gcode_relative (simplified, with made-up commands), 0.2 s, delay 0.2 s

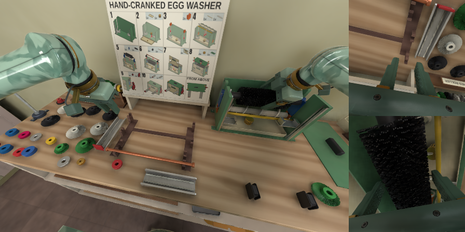R 675 -286 162, 50 18 -85, -86 0 -50, 89. L 467 300 172, 28 0 -96, -1 100 0, 31. Base. Head 11 45. Camera 200 15 455, 69 13 -71, 19 -98 0

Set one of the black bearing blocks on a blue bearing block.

T1 G91 G1 X-26.7 Y-6.0 Z10.2 A-2.9 B2.2 C4.5 S88.6
